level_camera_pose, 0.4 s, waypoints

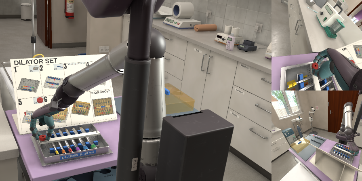R -283 620 1066, 1 100 0, -97 1 23, 19, tips 15 28 124, 24 63 125, 6 62 125, -10 43 56, -22 42 51. Base. Camera 679, 3 36 93, 100 -8 0
R429655516501600500403501523019t500500500i500500500m500500500r500500500l500500500 B500500500

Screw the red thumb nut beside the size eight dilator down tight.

R429654517500600500424500565005t502511497i499496499m500496498
